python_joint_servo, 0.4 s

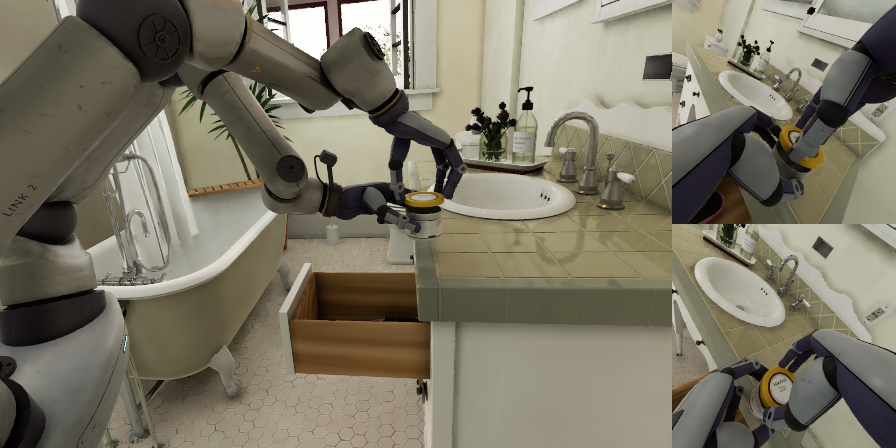R joints -31 51 71 -51 42 57, 671 23 341, 1 2 -100, 100 2 1, 63, tips 18 13 137, 26 91 138, 5 94 138, -15 85 134. L joints -23 48 106 28 -46 40, 668 22 292, 62 -68 -40, -75 -66 -3, 55, tips 18 -16 137, 26 -88 138, 5 -87 138, -11 -28 71. Camera 345 -586 527, 25 91 -33, 95 -29 -7
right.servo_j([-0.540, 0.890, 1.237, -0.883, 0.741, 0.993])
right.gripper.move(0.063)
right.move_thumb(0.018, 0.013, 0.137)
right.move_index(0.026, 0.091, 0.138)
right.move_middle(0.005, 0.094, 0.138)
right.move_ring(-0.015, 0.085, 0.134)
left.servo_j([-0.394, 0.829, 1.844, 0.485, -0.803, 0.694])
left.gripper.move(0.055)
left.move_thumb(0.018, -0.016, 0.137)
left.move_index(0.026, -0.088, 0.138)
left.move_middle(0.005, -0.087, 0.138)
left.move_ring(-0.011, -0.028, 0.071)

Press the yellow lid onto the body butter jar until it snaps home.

right.servo_j([-0.533, 0.890, 1.273, -0.911, 0.713, 1.031])
right.gripper.move(0.049)
right.move_thumb(0.019, 0.035, 0.134)
right.move_index(0.025, 0.077, 0.137)
right.move_middle(0.005, 0.086, 0.137)
right.move_ring(-0.015, 0.083, 0.134)
left.servo_j([-0.394, 0.826, 1.839, 0.495, -0.788, 0.686])
left.gripper.move(0.040)
left.move_thumb(0.021, -0.056, 0.126)
left.move_index(0.024, -0.068, 0.134)
left.move_middle(0.005, -0.067, 0.132)
left.move_ring(-0.011, -0.028, 0.070)
